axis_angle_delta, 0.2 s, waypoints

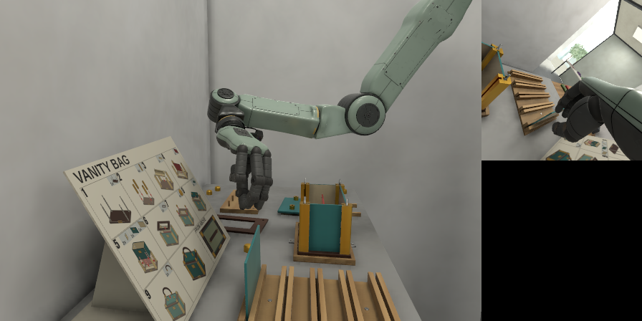R 433 438 157, -10 36 -93, -79 54 29, 20, tips 20 36 149, 31 76 150, 8 76 150, -13 49 80. Base. Camera 122 1089 373, 44 -88 -18, -89 -45 -1

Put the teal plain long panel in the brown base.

position: -1.0 1.8 -0.1; rotation: 0.25 -0.29 0.92 9.2; thumb: 0.0 0.0 0.0; index: 0.1 0.1 0.0; middle: 0.0 0.0 0.0; ring: 0.0 0.0 0.0
base: 0.0 0.0 0.0
